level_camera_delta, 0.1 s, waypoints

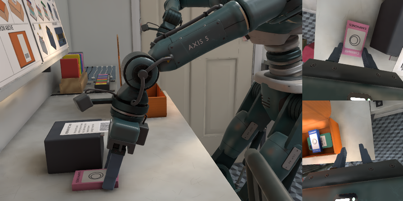R -4 187 1215, -41 89 -19, -17 12 98, 36. L -86 287 535, -31 95 -3, -10 0 100, 53. Base. Camera 302, -1 26 97, 100 3 0

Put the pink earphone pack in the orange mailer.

R500500500501500501500 L512463498500501500496 B500500500
